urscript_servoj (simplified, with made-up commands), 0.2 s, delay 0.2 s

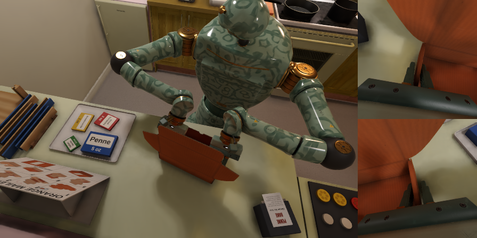R joints 114 34 -101 126 82 -104 127, 572 -115 25, 59 -4 -80, 2 -100 6, 20. L joints 113 32 -98 128 86 -114 138, 562 111 38, 62 8 -78, 6 -100 -5, 15. Torso joints 97. Base. Camera 852 74 711, -52 -25 -82, -48 88 4
right: servoj([1.9941, 0.5915, -1.7594, 2.1958, 1.4265, -1.8237, 2.2103])
right: rq_move(208)
left: servoj([1.9794, 0.5560, -1.7184, 2.2363, 1.4945, -1.9967, 2.4083])
left: rq_move(221)
set_torso([0.097])
set_base([0.000, 0.000, 0.0000])

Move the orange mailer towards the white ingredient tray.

right: servoj([1.9631, 0.5946, -1.7758, 2.1897, 1.3534, -1.8119, 2.2116])
left: servoj([1.9292, 0.5569, -1.7479, 2.2073, 1.4324, -1.9833, 2.3940])
left: rq_move(225)
set_torso([0.096])
set_base([0.000, 0.000, 0.0004])
